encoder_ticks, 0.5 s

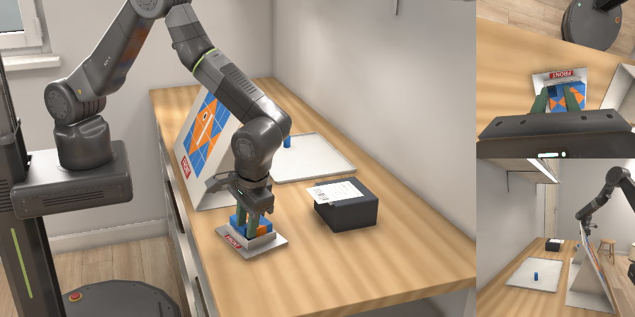R joints 48 57 70 6 65 -67, 398 -435 59, -5 20 -98, -28 94 21, 31. Torso joints 478. Base. Camera 163 -1298 650, 23 87 -43, 96 -27 -3
2590,2691,2840,2119,2782,1282,31,478,0,0,2048

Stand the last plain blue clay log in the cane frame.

2507,2660,2822,2127,2816,1361,26,478,0,0,2048
